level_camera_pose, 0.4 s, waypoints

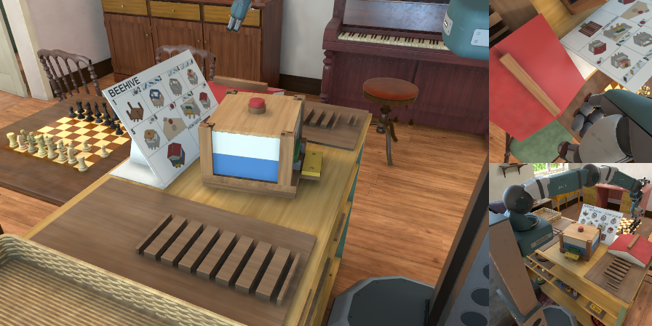R -12 274 1403, -3 59 80, -51 68 -52, 10, tips 17 49 121, 23 71 100, 5 77 106. Base. Camera 611, 0 53 85, 100 0 0
R497568601497559580449568448010t500500500i500500500m500500500 B500500500

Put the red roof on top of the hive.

R497593601497559580449568448010t500500499m500501500
